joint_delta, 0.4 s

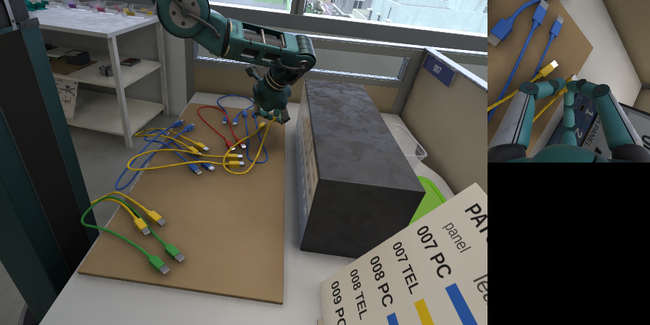R joints -21 25 53 31 -98 -1, 459 274 61, 20 56 -81, 95 8 29, 7, tips 0 -15 152, 5 3 149, -13 8 151. Torso joints 762. Base. Camera 394 -535 442, -2 82 -57, 100 7 7

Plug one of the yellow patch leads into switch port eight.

R532429740531382598493t500510495i496497498m511490493 B500500500
